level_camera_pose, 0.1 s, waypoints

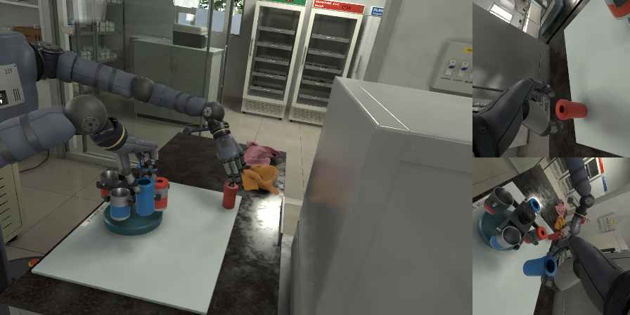R -171 383 662, 35 93 -7, 28 -4 96, 40, tips 15 19 124, 24 74 125, 5 74 125, -10 42 56, -22 41 51. L 48 474 922, 35 93 6, -28 5 96, 56, tips 15 -11 124, 24 -82 125, 7 -83 125, -10 -40 66, -22 -39 60. Camera 599, 5 40 92, 99 -13 0
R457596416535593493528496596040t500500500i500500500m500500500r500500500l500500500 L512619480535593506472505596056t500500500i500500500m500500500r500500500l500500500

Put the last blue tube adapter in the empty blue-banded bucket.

R440588428535594497520495598026t505543484i497476493m501479492r501500500l501499501 L512618480535593506472505596056m500499500l500499500
